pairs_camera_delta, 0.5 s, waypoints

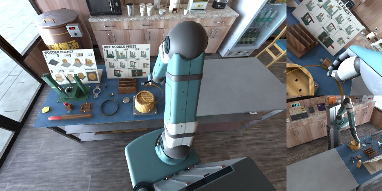R 57 -88 874, 1 55 83, -12 -83 55, 0, tips 17 40 124, 21 50 124, 6 50 125. Base. Head -19 56. Camera 835, 0 -56 -83

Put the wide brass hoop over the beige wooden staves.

position x=-75 y=+17 z=+5 rotation rx=+0.1 ry=-5.1 rz=-7.3 thumb thumb_x=+4 thumb_y=+35 thumb_z=-19 index index_x=-2 index_y=-21 index_z=-11 middle middle_x=-1 middle_y=-11 middle_z=-6 | base forward=+0 left=+0 turn_left=+0.0 | head pan=+0.1 tilt=+0.0
